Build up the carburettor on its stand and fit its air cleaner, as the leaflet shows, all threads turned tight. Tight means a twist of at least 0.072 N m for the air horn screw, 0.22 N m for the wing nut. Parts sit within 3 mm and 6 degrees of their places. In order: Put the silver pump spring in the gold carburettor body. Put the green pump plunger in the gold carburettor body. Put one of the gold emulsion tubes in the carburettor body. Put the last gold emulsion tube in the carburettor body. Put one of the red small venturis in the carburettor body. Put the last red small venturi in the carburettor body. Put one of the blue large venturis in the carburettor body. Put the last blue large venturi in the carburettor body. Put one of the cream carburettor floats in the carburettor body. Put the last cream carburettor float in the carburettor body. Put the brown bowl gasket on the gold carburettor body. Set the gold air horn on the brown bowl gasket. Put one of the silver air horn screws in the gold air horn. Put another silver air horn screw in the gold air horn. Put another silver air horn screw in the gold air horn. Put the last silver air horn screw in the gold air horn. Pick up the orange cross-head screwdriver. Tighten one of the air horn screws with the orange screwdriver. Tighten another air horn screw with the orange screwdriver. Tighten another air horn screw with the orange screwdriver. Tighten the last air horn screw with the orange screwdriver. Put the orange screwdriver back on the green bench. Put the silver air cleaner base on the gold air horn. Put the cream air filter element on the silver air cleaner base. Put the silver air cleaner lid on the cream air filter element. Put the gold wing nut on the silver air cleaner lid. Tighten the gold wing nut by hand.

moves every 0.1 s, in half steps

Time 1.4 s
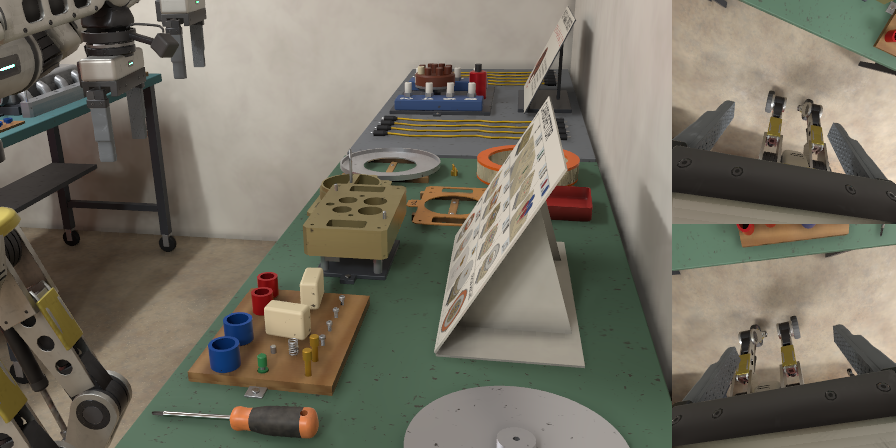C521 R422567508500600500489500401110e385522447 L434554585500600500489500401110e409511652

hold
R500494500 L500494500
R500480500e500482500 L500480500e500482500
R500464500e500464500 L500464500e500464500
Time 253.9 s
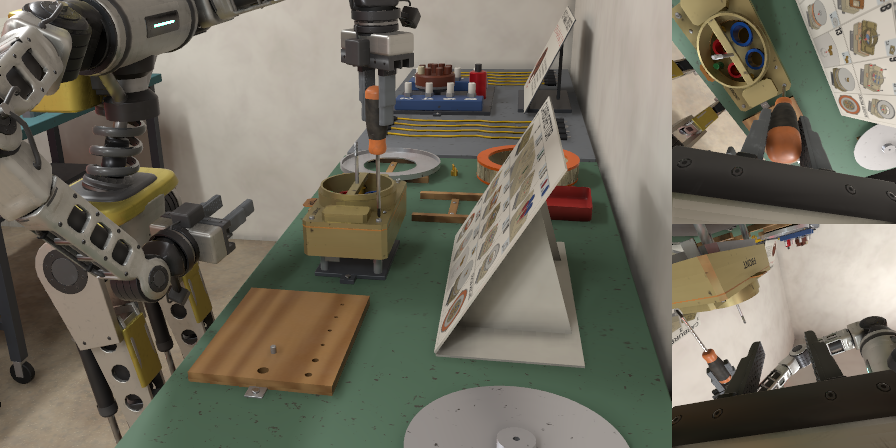C521 R457593524548484586413501549048e399544446 L512565525499600500567500425030e491512595

L500500500500384500500
L499500502500384500500
L499500502500384500500
L500498500498384499500
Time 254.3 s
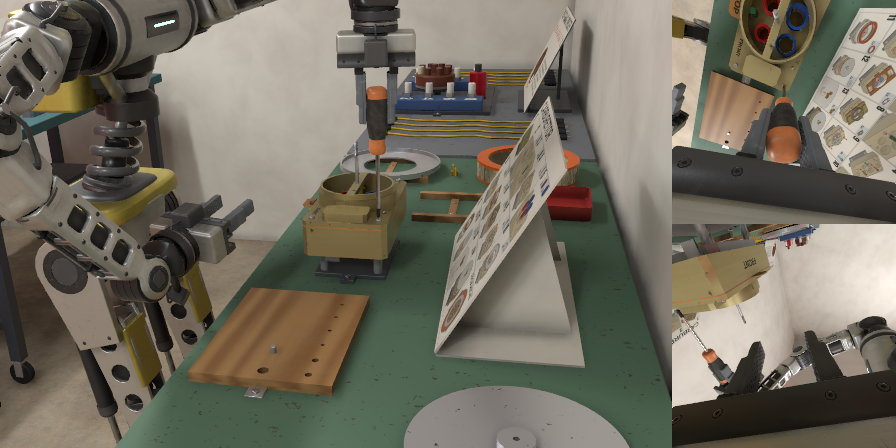C521 R457593524548484586413501549048e399544446 L512565526500600499600500505030e491510595

L500500500500384500500e493482499
L500500500500384500500
L498498499500384500500
L500498500500384500500
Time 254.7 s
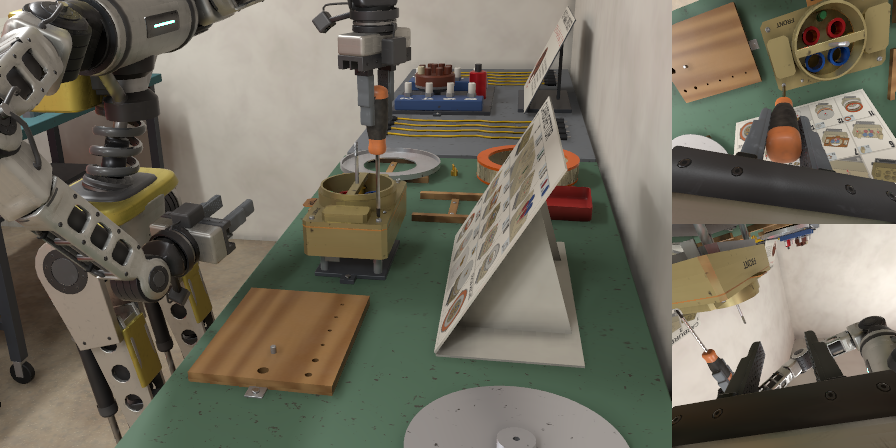C521 R457593524548484586413501549048e399544446 L511565525500600499560500580030e489507595

L500500500500384500500
L500500500500384500500
L500500500500384500500
L500500500500384500500
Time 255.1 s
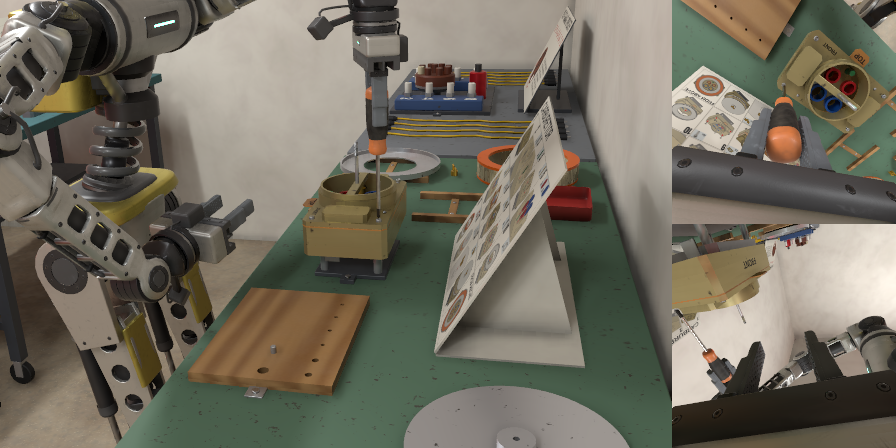C521 R457593524548484586413501549048e399544446 L511565526501600500475500597030e488504594

L500498500500384500500
L500498500500384500500e486482491
L500500500500392500500
L500508500500434500500
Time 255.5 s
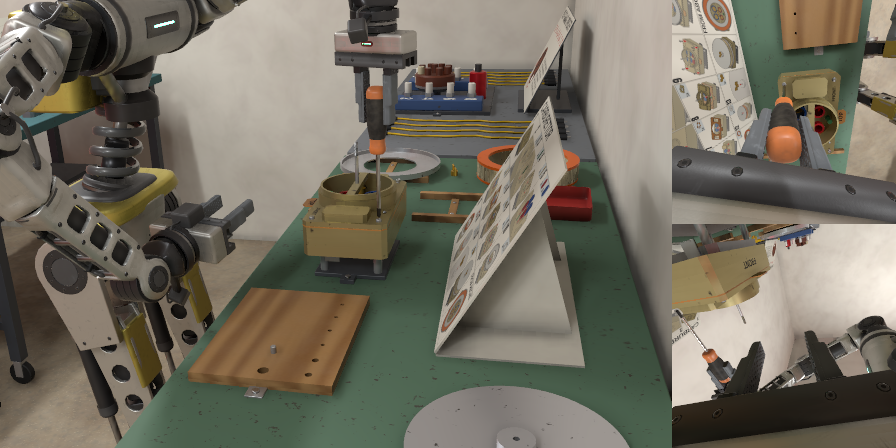C521 R457593524548484586413501549048e399544446 L512565525501600500413500549030e486501592

L500514500500486500500
L500512500500546500500
L500508500502592501500
L500506500502614501500
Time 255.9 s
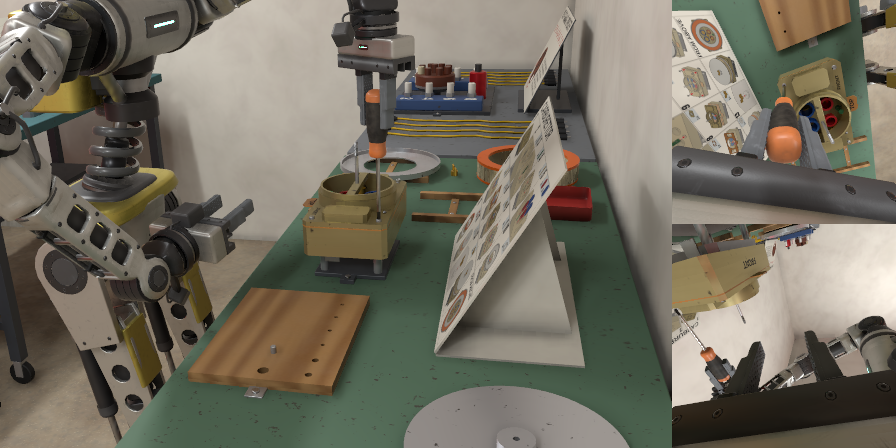C521 R457593524548484586413501549048e399544446 L511567525500600500440500580030e487503592

L500506500500618500500
L499506502500618500500
L499506502500618500500
L500506500502618501500
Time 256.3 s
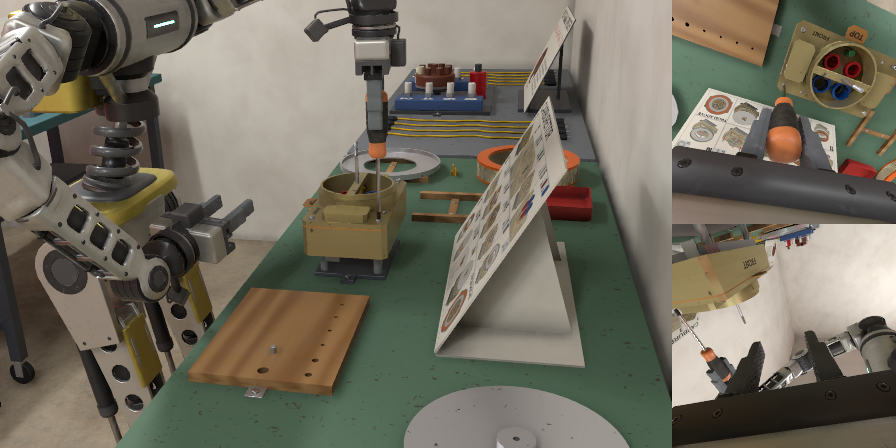C521 R457593524548484586413501549048e399544446 L511567525501600499525500597030e489506594

L500506500502618501500
L500506503500620500500
L500508503500620500500e508510506
L502508501502618501500
